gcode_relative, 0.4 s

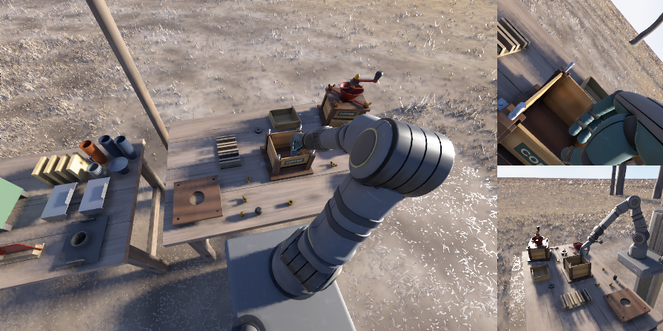R 463 -139 940, 6 1 -100, 100 -2 6, 16, tips 12 25 105, 18 53 105, 3 54 105. Base. Head -11 54. Camera 11 144 1526, 57 -12 -81, -20 -98 0

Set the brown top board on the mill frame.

G91 G1 X47.9 Y61.2 Z44.0 A-0.1 B0.6 C0.1 S68.6
M100 (thumb) 0.5 -22.3 0.2
M100 (index) 0.0 22.0 0.1
M100 (middle) 0.5 22.1 0.1
